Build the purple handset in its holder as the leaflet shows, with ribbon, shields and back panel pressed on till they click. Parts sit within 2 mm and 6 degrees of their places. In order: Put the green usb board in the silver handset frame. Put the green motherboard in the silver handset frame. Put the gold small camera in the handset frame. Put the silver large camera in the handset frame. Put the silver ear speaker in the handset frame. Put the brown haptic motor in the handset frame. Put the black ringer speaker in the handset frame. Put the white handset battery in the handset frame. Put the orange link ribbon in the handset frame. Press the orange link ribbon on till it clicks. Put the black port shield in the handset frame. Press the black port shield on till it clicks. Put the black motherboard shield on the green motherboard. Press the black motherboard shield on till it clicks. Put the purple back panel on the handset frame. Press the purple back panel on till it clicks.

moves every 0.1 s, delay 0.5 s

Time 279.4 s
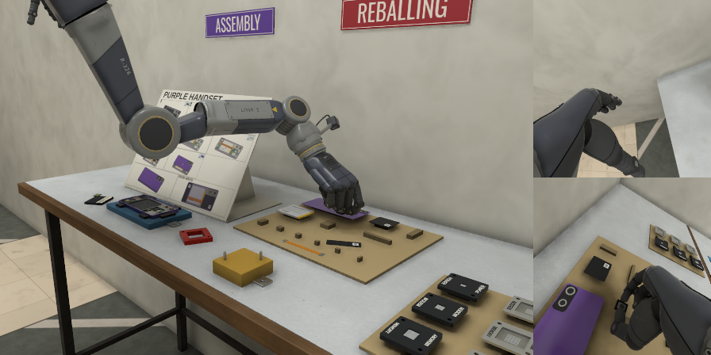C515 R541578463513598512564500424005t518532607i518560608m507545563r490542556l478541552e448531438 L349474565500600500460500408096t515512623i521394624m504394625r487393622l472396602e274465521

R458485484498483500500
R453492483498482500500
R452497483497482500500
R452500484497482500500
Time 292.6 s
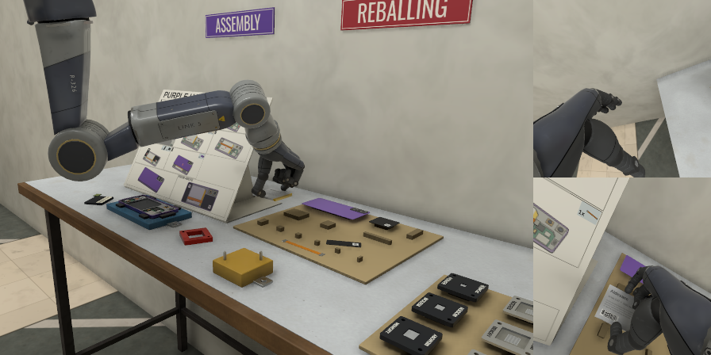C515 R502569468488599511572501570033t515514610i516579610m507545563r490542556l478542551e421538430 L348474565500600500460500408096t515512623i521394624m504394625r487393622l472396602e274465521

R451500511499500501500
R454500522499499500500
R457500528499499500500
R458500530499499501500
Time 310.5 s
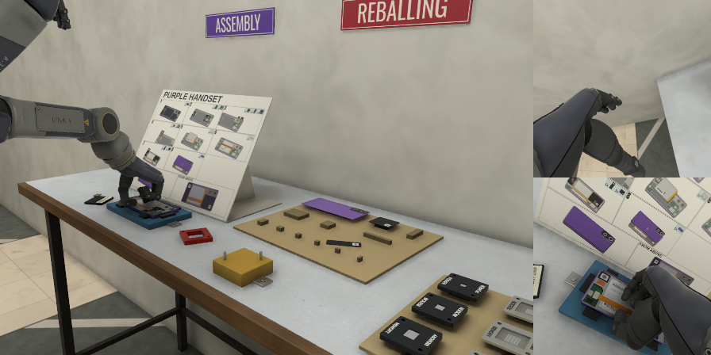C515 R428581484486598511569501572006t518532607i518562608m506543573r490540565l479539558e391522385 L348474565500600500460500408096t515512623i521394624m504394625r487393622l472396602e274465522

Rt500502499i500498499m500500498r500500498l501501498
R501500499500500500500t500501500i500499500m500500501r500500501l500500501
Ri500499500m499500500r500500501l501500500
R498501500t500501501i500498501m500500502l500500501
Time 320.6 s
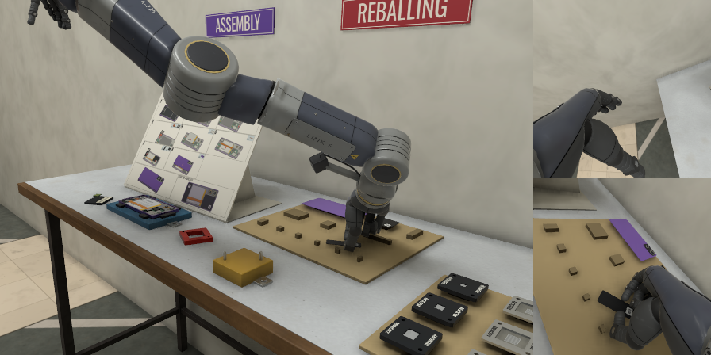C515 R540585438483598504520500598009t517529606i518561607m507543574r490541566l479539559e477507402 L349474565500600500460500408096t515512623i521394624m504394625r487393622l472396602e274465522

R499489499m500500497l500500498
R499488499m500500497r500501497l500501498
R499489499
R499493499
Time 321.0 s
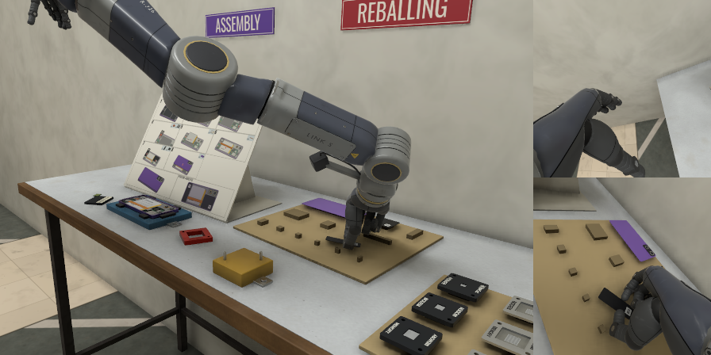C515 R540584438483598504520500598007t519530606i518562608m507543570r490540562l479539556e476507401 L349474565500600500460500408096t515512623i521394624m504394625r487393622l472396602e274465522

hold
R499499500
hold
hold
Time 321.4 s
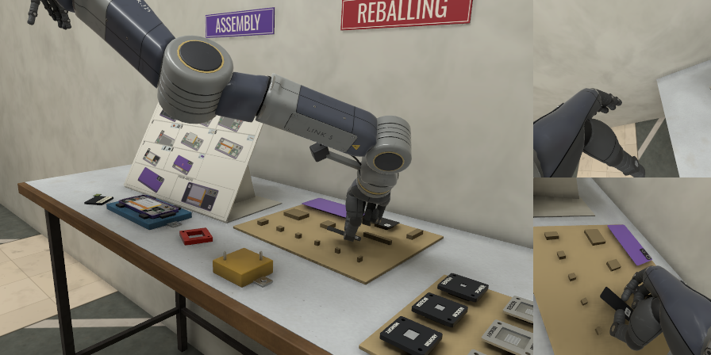C515 R540581438483598504520500598007t518531606i518562608m507543567r490540559l479539554e475507398 L349474565500600500460500408096t515512623i521394624m504394625r487393622l472396602e274465522

hold
R490488502500497499500
R479477504500494499500
R466476506500491498500e475514478
R455482510500489498500e470518482
R449490512500488498500
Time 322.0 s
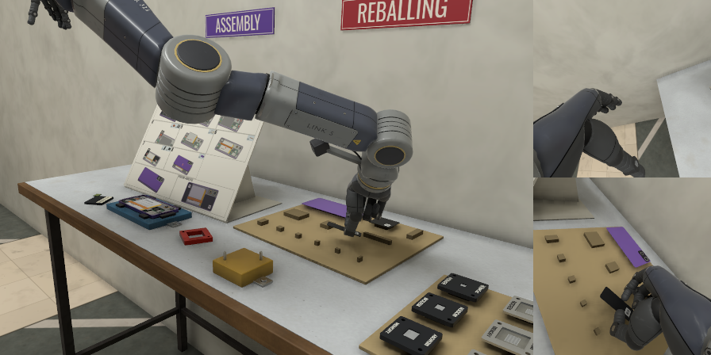C515 R540578438483598504520500598007t518531607i518562608m507543565r490541558l478540553e475507397 L349474565500600500460500408096t515512623i521394624m504394625r487393622l472396602e274465522

R448496513500488498500
R448499512500488498500
R448499512500487499500
R449499512501487499500
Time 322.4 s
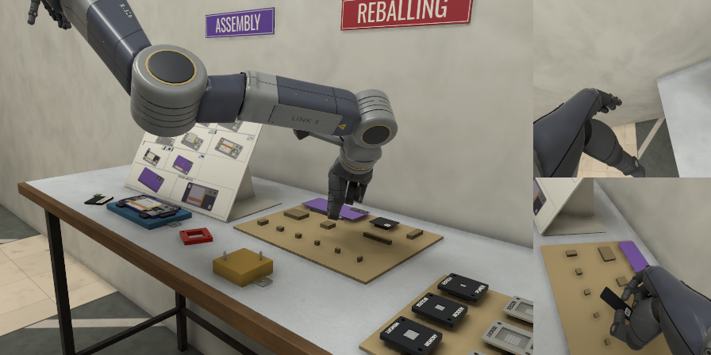C515 R529570440485599502509500600007t518531607i518562608m507543565r490541558l478540553e468510390 L349474565500600500460500408096t515512623i521394624m504394625r487393622l472396602e274465522

R449500512501488498500e469516501
R449500514500488498500e470515504
R450499517500488499500
R452499520501488499500
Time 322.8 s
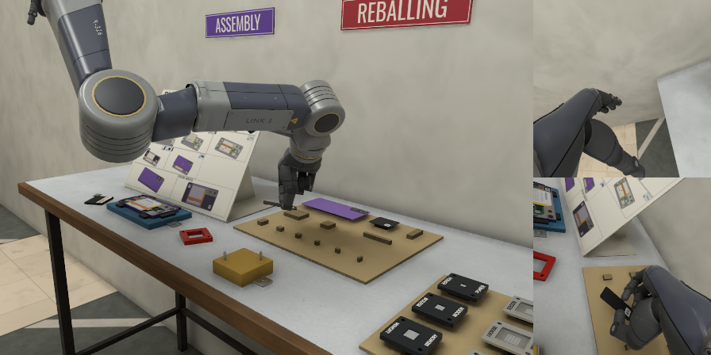C515 R507569446489599499491500600007t518531607i518562608m507543565r490541558l478540553e453518384 L349474565500600500460500408096t515512623i521394624m504394625r487393622l472396602e274465522

R454500524501488498500
R456500528501488498500
R458500530501488499500
R458500530501488499500
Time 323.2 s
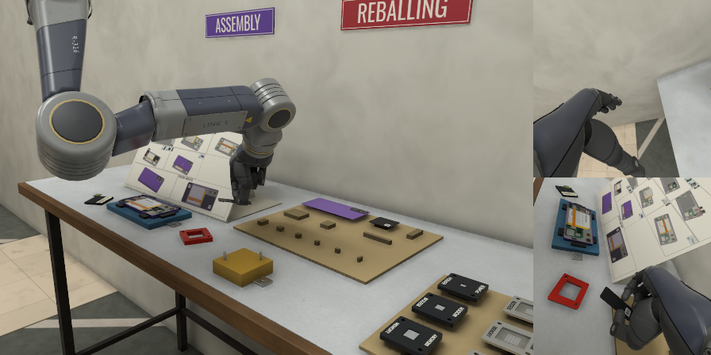C515 R485569452493600498473500596007t518531607i518562608m507543565r490541558l478540553e439525384 L349474565500600500460500408096t515512623i521394624m504394625r487393622l472396602e274465522

R458499530501487499500
R459499530502488498500
R458500531502488498500
R458500530502488499500
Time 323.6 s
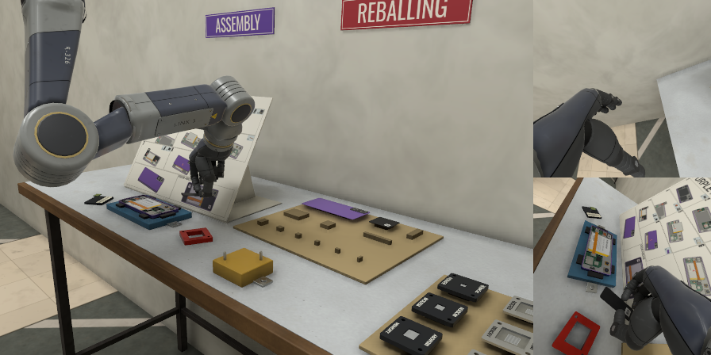C515 R467569462496600498458500591007t518531607i518562608m507543565r490541558l478540553e431528387 L348474565500600500460500408096t515512623i521394624m504394625r487393622l472396602e274465522

R459501530502488499500
R461507529502489498500
R464513526502489499500
R474519518501491499500t498503499m500501500r500501500
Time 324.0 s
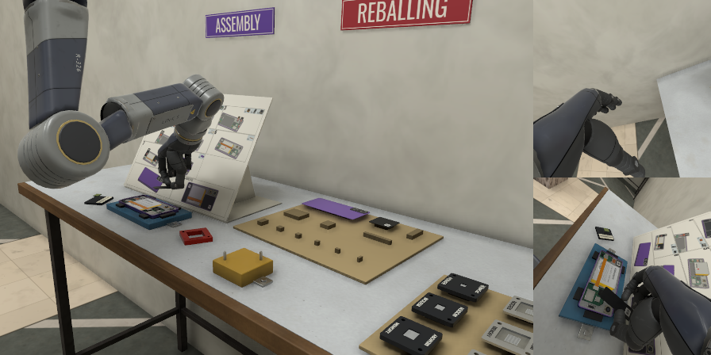C515 R447569478499600499440500580007t518531607i518562608m507543565r490541558l478540553e432531392 L349474565500600500460500408096t515512623i521394624m504394625r487393622l472396602e274465522

R483521511501493499500
R492515505
R498508501501499500500e503500500
R501503499
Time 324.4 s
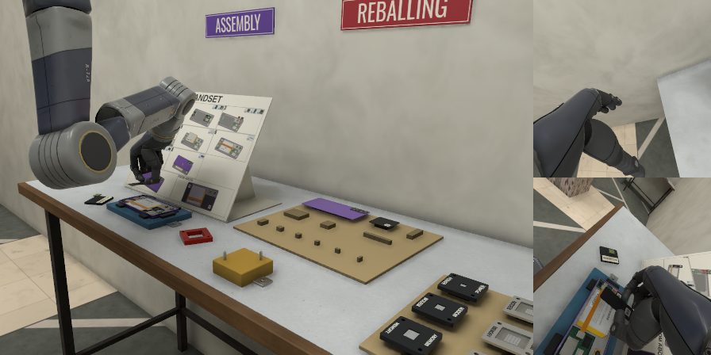C515 R431570490501600501428500569007t518531607i518562608m507543565r490541558l478540553e430535402 L348474565500600500460500408096t515512623i521394624m504394625r487393622l472396602e274465522

hold
hold
hold
hold
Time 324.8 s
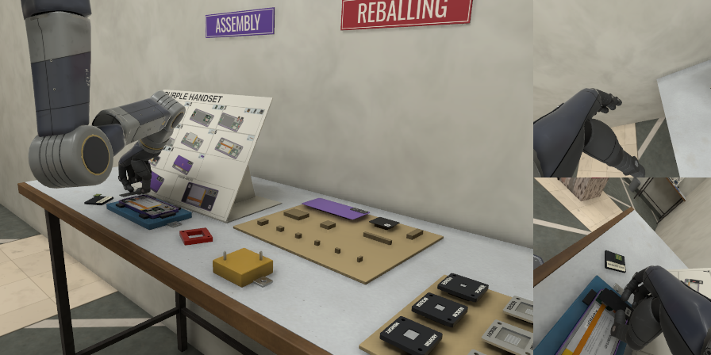C515 R422578496503600502421501561007t517531607i518562608m507544565r490542558l479540553e427537408 L348474566500600500460500408096t515512623i521394624m504394625r487393622l472396602e274465521

hold
R501500498
R502500498
hold
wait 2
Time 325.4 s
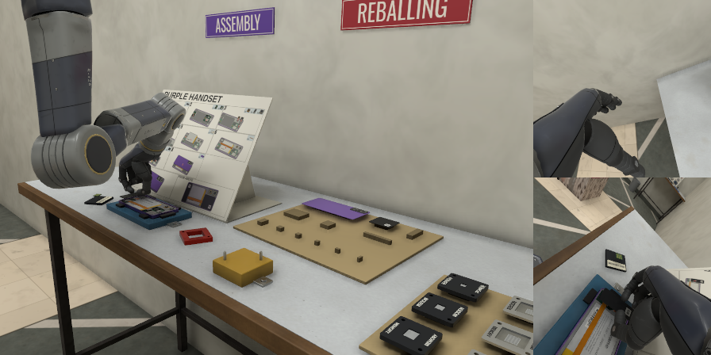C515 R423579496503600503421500561007t517531607i518562608m507544565r490542558l479540553e428537407 L348474565500600500460500408096t515512623i521394624m504394625r487393622l472396602e274465522

R499501499498501502500
R499503498497502503500
R499504498498501502500
R500503499499500501500
hold
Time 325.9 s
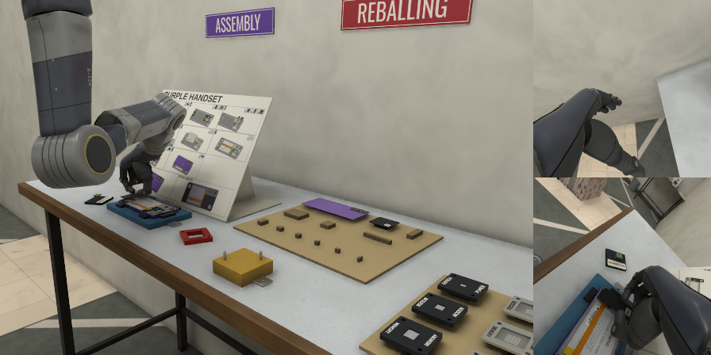C515 R423579496503600503421500561007t517531607i518562608m507544565r490542558l479540553e428537407 L348474565500600500460500408096t515512623i521394624m504394625r487393622l472396602e274465522

R500501499
hold
hold
hold
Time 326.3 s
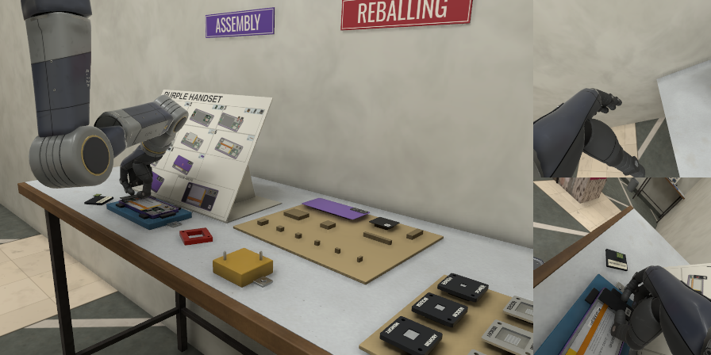C515 R423580496500600500422500562007t517531607i518562608m507544565r490542558l479540553e426537409 L348474565500600500460500408096t515512623i521394624m504394625r487393622l472396602e274465522

Rt500502499i500497499
Rt501500500i500499500
Rt500498500i500502500
Rt500497501i500503500
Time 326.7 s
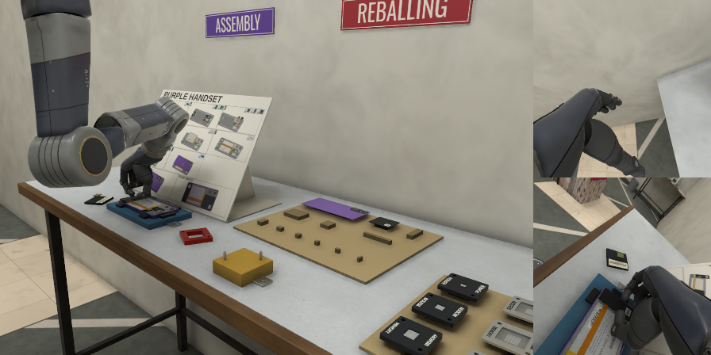C515 R423581496499600499422500562007t517531607i518562608m507544565r490542558l479540553e426537409 L348474565500600500460500408096t515512623i521394624m504394625r487393622l472396602e274465522

Rt499495501i499505500
Rt499497500i499505500m500500501r500500501l500500501
Rt500498499m500499505r500499504l500500503
Rt500500499m500500506r500499504
R500499499m500500506r500500504l500500503
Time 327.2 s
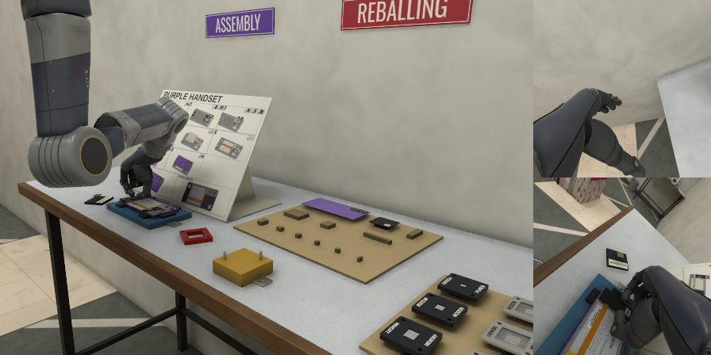C515 R423581496499600499422500562008t517530607i518562608m507544565r490542558l479540553e426537409 L348474565500600500460500408096t515512623i521394624m504394625r487393622l472396602e274465522

R500497499m500500504r499500503
R503494502499500501500m500500503r500500502l500500502
R506492505496500503500r500500502
R507493508493500505500t501505500i501494500r500499503l501499503e440500562
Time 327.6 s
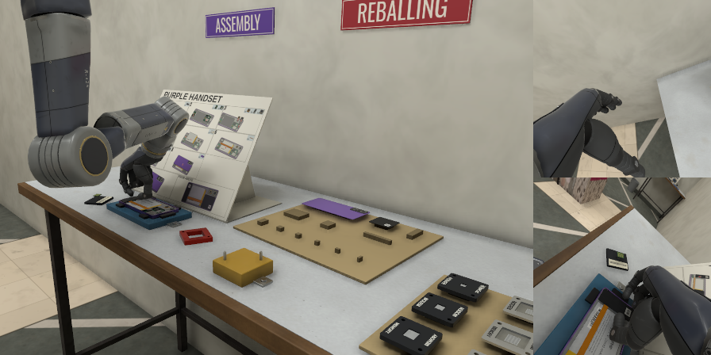C515 R423581496499600499422500562014t517526607i517567608m507544567r490542559l478540554e426537409 L348474565500600500460500408096t515512623i521394624m504394625r487393622l472396602e274465522

R508494512490500508500r500499502l501499502e451491574
R509493512492500506500
R507495506i500496499
R503498500499500500500
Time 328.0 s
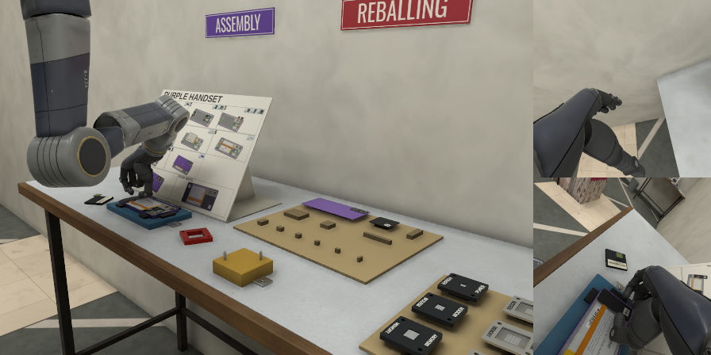C515 R423580496499600499422500562015t517526607i517568608m507544573r490541563l478540557e423538412 L348474565500600500460500408096t515512623i521394624m504394625r487393622l472396602e274465522

R501499498t500502500i500498500
Rt500503499
Rt500501498i500498499
R496501496500501500500t500499499i500499499
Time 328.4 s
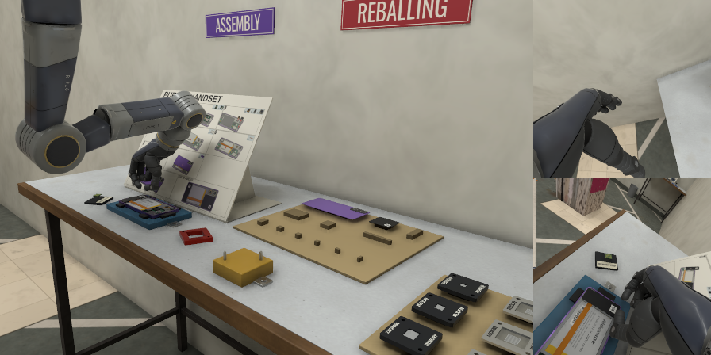C515 R426577501489599487422500563008t518530607i518562608m507544574r490540566l479539560e405536437 L348474566500600500460500408096t515512623i521394624m504394625r487393622l472396602e274465522

R490503489500502501500t500495500i500503499
R487504483500503500500t500492501i499509500
R486504481501504500500t500492501i499510501
R486504482501504500500e553503440
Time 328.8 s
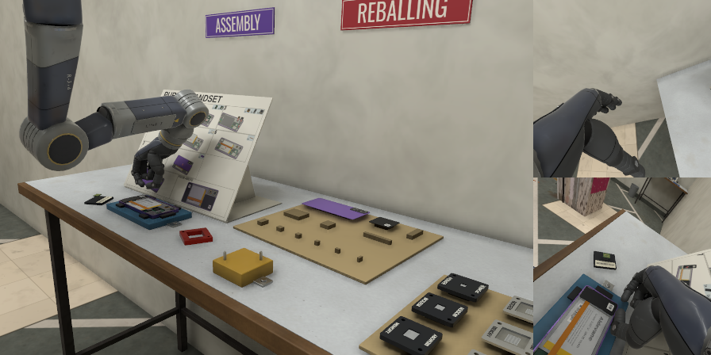C515 R427576501489598486422500563004t518533607i518560608m507544574r490540566l479539560e405535439 L348474565500600500460500408096t515512623i521394624m504394625r487393622l472396602e274465521

R487503483500504500500t499498500e559496447
R487504484500504501500e545491462
R492505490e522493480
R497506496e506497494
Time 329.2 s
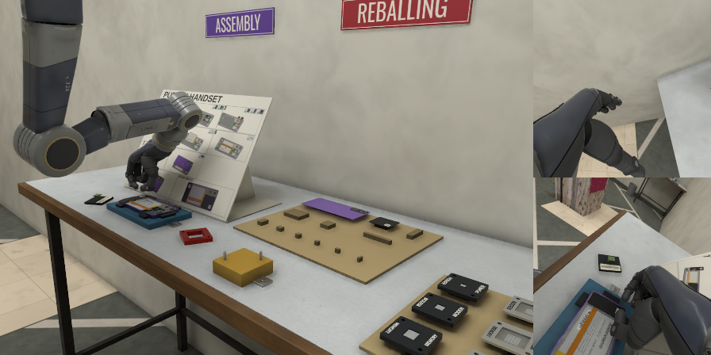C515 R423578497489598486424500565009t518529606i518563607m507544574r490540566l479539560e407537429 L348474566500600500460500408096t515512623i521394624m504394625r487393622l472396602e274465521

R499505499
R499503500
hold
R499500500
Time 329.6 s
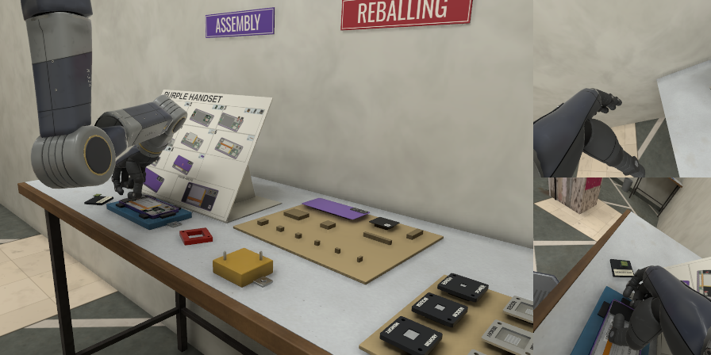C515 R417579490489599487427501569017t517524606i517570608m507544574r490540566l479539560e429536407 L349474565500600500460500408096t515512623i521394624m504394625r487393622l472396602e274465522

hold
hold
hold
hold
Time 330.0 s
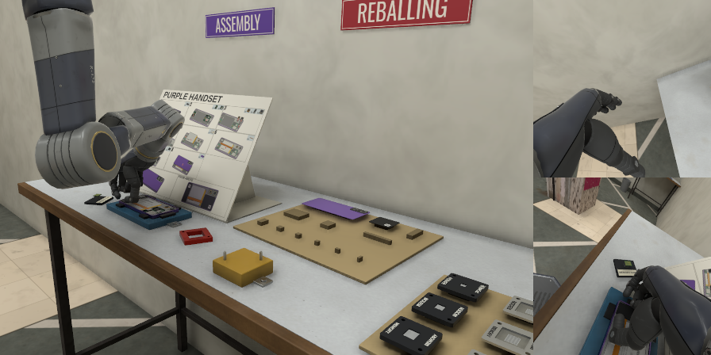C515 R416581490488598487428500569017t517524606i517570608m507544574r490540566l479539560e431536405 L348474565500600500460500408096t515512623i521394624m504394625r487393622l472396602e274465521

hold
R501498498
R501495498
R502493499
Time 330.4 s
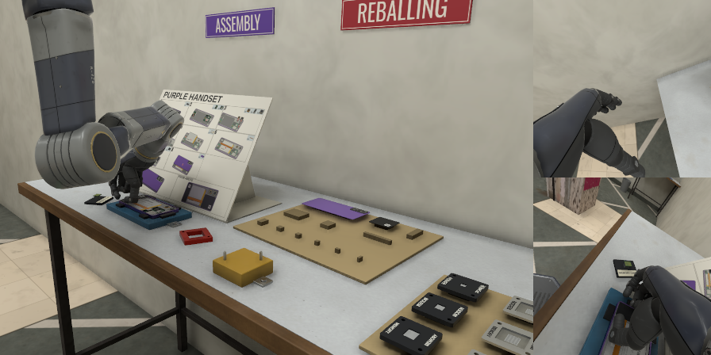C515 R416582490488598488428500569017t517524606i517570608m507544574r490540566l479539560e431536405 L348474565500600500460500408096t515512623i521394624m504394625r487393622l472396602e274465521

R508493505
R514494512
R516496515
R515497514t501501500i500499500e439501557
R515496513t501505500i500495500e456495555
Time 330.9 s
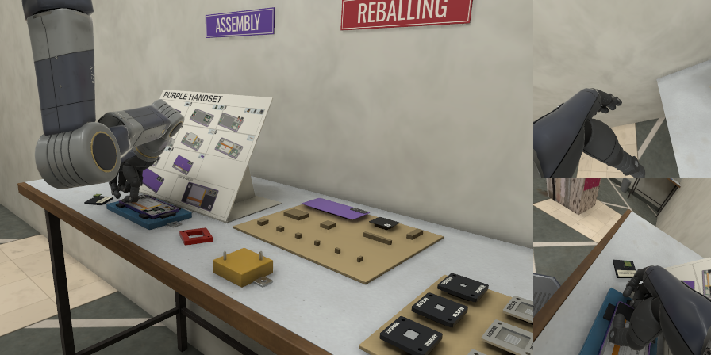C515 R416581490488599488428500569017t517524606i517570608m507544574r490540566l479539560e431536405 L348474565500600500460500408096t515512623i521394624m504394625r487393622l472396602e274465521

R516495513
R512496509i500495500
R506498503t500502500i501496500
hold
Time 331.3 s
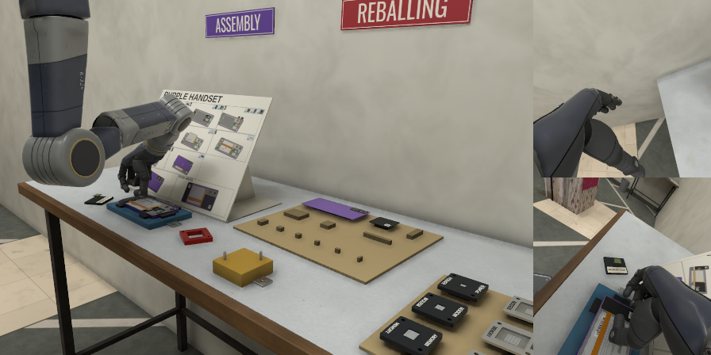C515 R421578494488599488428500569017t517524606i517570608m507544574r490540566l479539560e417538417 L348474565500600500460500408096t515512623i521394624m504394625r487393622l472396602e274465521

Rt500502500
Rt500501500
R493502494t500506497i501492496m500500499r500500499l500500499
R484504486t500504500i500495500m500500501r500500501l500499500e517507461
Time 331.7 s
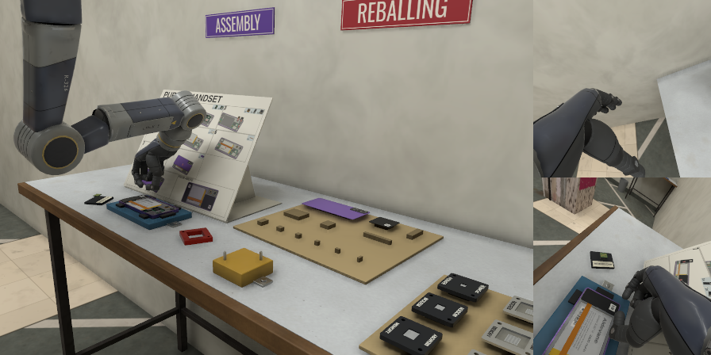C515 R427577500488598488428500569011t518529606i517565608m507544574r490540566l479539560e405536435 L348474566500600500460500408096t515512623i521394624m504394625r487393622l472396602e274465521

R481505481i500496500r500500501e537508444
R488505486t500502501i500497502l500500501
R497505494i501496501
R499505499t500502500i501495500r500500499
